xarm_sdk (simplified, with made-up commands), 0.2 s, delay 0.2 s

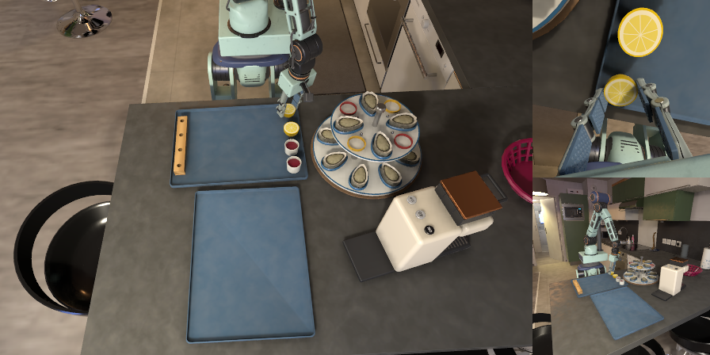R 299 118 41, -17 -12 -98, 55 -83 1, 48. Base. Camera 1168 11 973, -54 2 -84, 5 100 -1
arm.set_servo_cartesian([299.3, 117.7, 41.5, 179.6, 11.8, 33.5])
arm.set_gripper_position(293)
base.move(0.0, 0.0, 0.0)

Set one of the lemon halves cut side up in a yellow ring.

arm.set_servo_cartesian([310.0, 151.7, 112.1, 179.9, 12.0, 35.4])
arm.set_gripper_position(287)
base.move(0.1, 0.0, 0.0)
